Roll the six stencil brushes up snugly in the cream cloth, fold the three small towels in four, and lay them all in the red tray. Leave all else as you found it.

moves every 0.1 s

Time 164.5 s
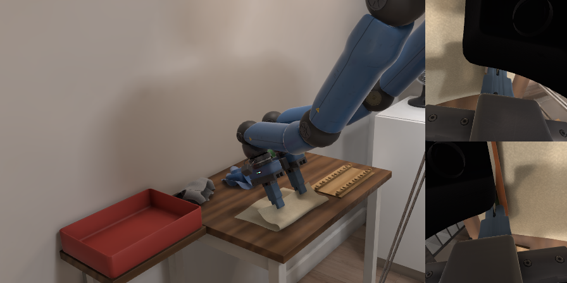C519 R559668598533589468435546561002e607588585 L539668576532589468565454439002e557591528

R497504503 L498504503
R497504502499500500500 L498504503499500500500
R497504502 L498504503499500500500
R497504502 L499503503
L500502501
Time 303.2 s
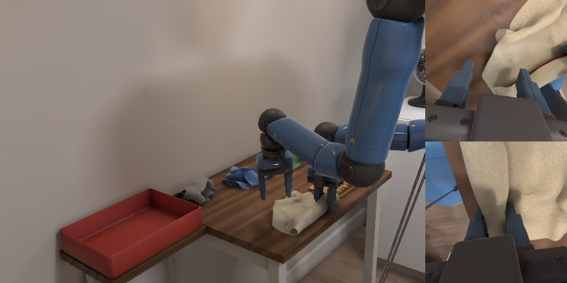C519 R574675585500600500423500564029e650607563 L536658574504599511600496506063e573605499

L498501505498483500503
L498502504498483499500
L497502505498483499500
L497501505498483500500
L498501505498483500504
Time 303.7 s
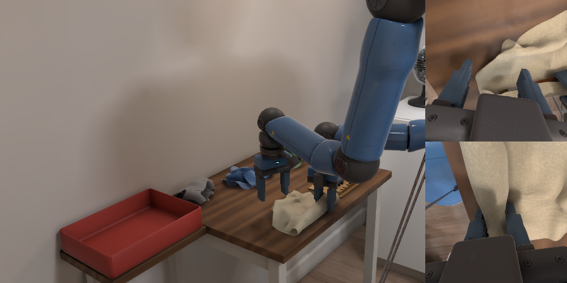C519 R574675585500600500423500564029e650607563 L534659577501600507591496541067e572604502

L498502504498483500500
L497502504498483499500
L497501505499483499500
L498501505498483500500
L498502505498484500500
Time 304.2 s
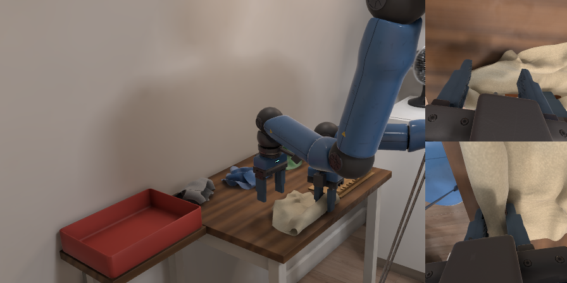C519 R574675585500600500423500564029e650607563 L533660580500600504573498569067e570603506

L497502505498484500503
L497501504498483500500
L498501504498483499500
L498501505499483499500
L498502504499484500500
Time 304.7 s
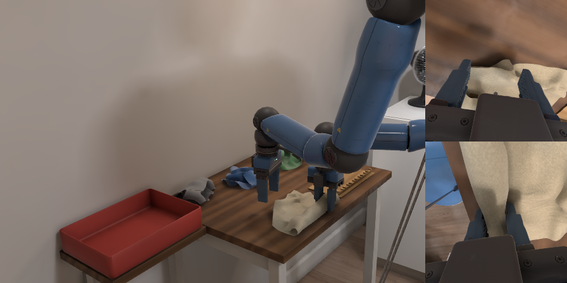C519 R574675585500600500423500564029e650607563 L531661582500600500547500588070e568602511

L499501503499490500500
hold
hold
hold
L502505494500494500494
L504511488500488500500
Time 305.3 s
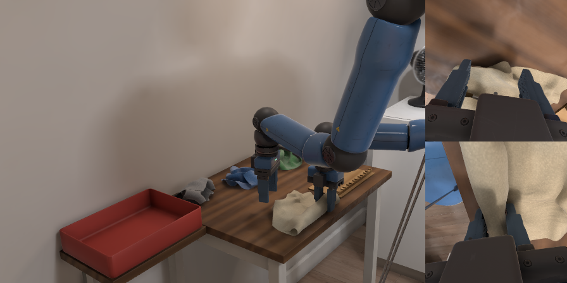C519 R574675585500600500423500564029e650607563 L531662582500600500538500592070e568602511

L505513487500487501500
L504513489500487501494
L504513490500486500500
L503513492500487500494
L502512495500492500500
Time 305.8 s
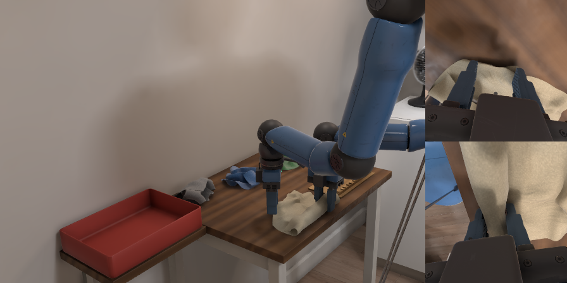C519 R574675585500600500423500564029e650607563 L534670576500600499514501599052e571604505

L501511498501498500494
L501511499500500500500
L501510500500500500496
L500505501
L500502500
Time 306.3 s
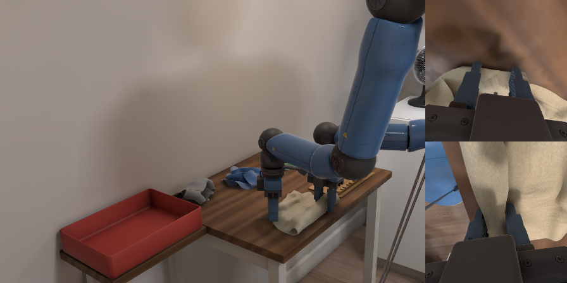C519 R574675585500600500423500564029e650607563 L534675575500600500512500599042e571604505

L500500500
hold
hold
L500500500
L500501500
R500500500499500500497
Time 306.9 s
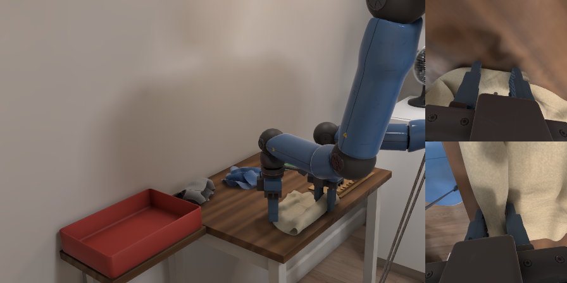C519 R574675585500600500423500564029e650607563 L534675575500600500512500599042e571604505

L500501500500500500496
L500501500
L500501500500500500496
R500500500501500500497
L500501500
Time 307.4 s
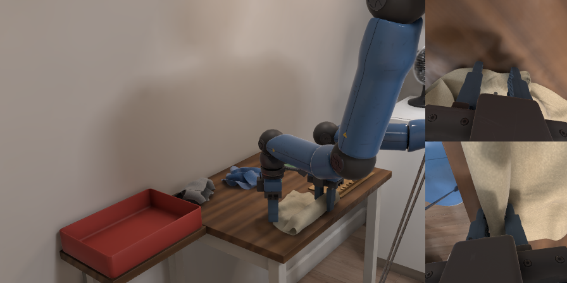C519 R574675585500600500424500564025e650607563 L534676575500600500512500599038e571604505

L500501500500500500497
L500501500
L500502500
L500502500500500500509
hold
